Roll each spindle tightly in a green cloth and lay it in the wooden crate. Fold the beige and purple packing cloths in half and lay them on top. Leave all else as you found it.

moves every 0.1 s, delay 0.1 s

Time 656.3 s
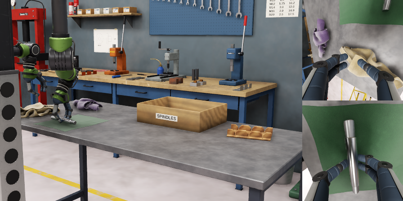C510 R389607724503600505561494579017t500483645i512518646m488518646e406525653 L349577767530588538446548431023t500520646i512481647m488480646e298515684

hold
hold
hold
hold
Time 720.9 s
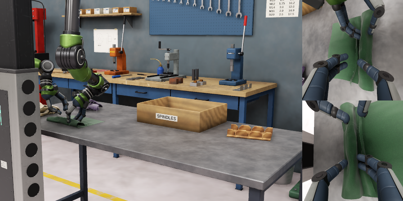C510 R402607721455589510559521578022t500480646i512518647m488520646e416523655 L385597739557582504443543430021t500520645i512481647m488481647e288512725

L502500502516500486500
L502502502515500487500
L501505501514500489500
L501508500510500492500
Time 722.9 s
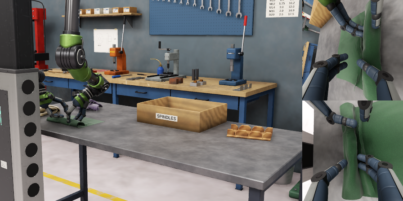C510 R402607721456589511559520578025t500478646i512520647m488520646e416523655 L386601740572565523455569444020t500518645i512481647m488481647e281508747

R498483497509503492500 Lt500508501
R498485497509501493500 L500502499500500500500
R499490498 Lt500508501
R500495499503500498500 L500502500
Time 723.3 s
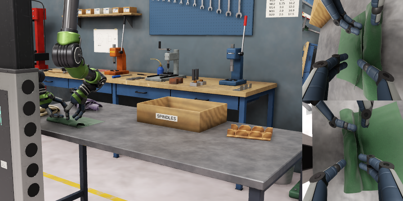C510 R401602721463591521563508577029t500476646i512522647m488522646e414521647 L386601740572565522455569444021t500519645i512481647m488481647e281508747

Lt500508502
hold
Lt500508502
R500500500501500499500t500503500i500497500m500497500 Lt500508502
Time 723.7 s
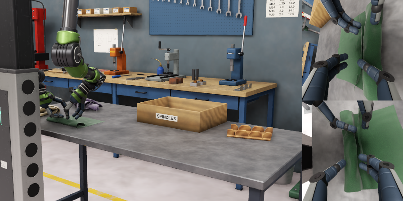C510 R401601721464591522563506578029t500476646i512523647m488523646e414520645 L386601740572565522455569444022t500520645i512481647m488481647e281508747

R500497500506500496500t500508498i500494499m500496499
R500493500511500492500t500503500i500497500m500497500
R500491501515500488500t500508497i500494498m500494499 Lt500508502
R501491502516500487500t500498500i500501500m500500501
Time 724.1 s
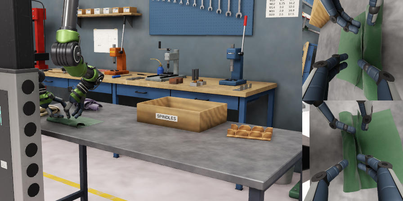C510 R401600721469591528563498578021t500481645i512519646m488519646e414519642 L386601740572565522455569444022t500520645i512481647m488481647e281508747

R501492503517500486500
R502493504517500487500 Lt500509502
R502494504517500486500t500498501m500501500
R502496504517500487500
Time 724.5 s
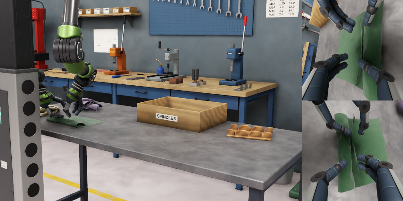C510 R402598723482588545561474575022t500480645i512519646m488519647e418515631 L386601740572565522455569444022t500520645i512481647m488481647e281508747

R501497503517500487500
R502498503517500487500
R502499503517500486500 Lt500509503
R502500503517500486500
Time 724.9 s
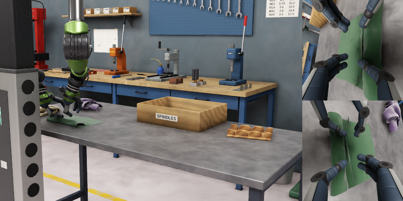C510 R403597724495579561555451568023t500479645i512519646m488519647e428511625 L386601740572565522455569444022t500520645i512481647m488481647e281508747

R501503502516500487500
R501505502515500489500
R500508501
R500510500
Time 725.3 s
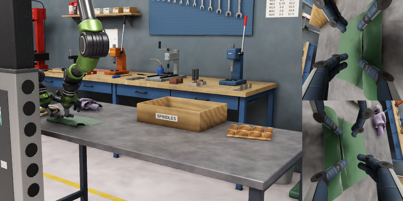C510 R404597725506567574547433558023t500479645i512519646m488519647e445509627 L386601739572565522455569444022t500521646i512481647m488481647e281508747

R499511500502500499500
R499510499 Lt500508501
R499507500
R500504500
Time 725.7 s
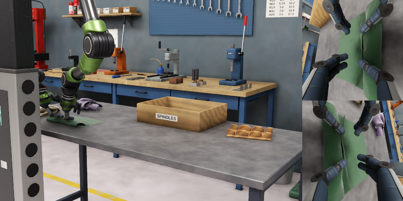C510 R403601725507565576545430556022t500480645i512519646m488519647e449510631 L386601739572565522455569444022t500521646i512481647m488481647e281508747

R501503500
hold
Rt500497501
Rt500496501
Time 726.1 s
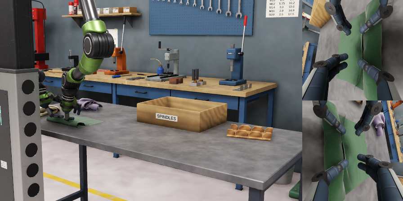C510 R403601725507565576545430556020t500482645i512519646m488519647e449510631 L386601740572565522455569444022t500520645i512481647m488481647e281508747

hold
Rt500495501
R501501501t500494502 L499503501
R503501503500499500500 L501503503500499500500t500509502
R505502506500498500500t500494502 L503503506
R508503509t500494502 L505504509
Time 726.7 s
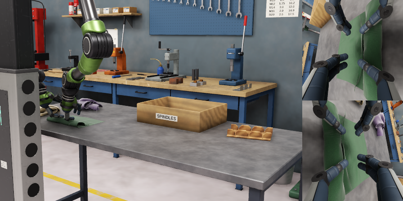C510 R404601726506565576545431556021t500481645i512519646m488519647e448510630 L387601740572565522455569444022t500520645i512481647m488481647e281508746

R509503511t500494502 L507504512
R511504512t500493502 L509505513
R511504512 L509505514
R512504513t500493501 L509505514t500508501
